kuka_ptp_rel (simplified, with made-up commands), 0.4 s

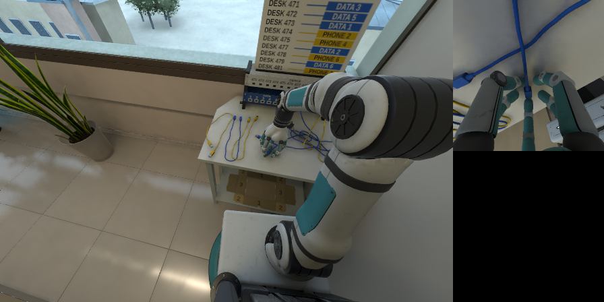R joints 0 13 115 5 66 -169, 462 23 19, -24 8 -97, -94 23 26, 36, tips 0 -24 145, 26 -8 147, 15 21 147, -16 23 147, -25 -8 146. Torso joints 480. Base. Camera 14 193 616, 58 5 -81, 9 -100 0

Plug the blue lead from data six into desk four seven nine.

GRIP(26.3)
SET_thumb({thumb_x 0.0, thumb_y 6.3, thumb_z 0.0})
SET_index({index_x -6.3, index_y 2.7, index_z 0.2})
SET_middle({middle_x -3.9, middle_y -6.1, middle_z 0.2})
SET_ring({ring_x -0.5, ring_y 1.5, ring_z -0.4})
SET_little({little_x 6.2, little_y 1.7, little_z 0.2})
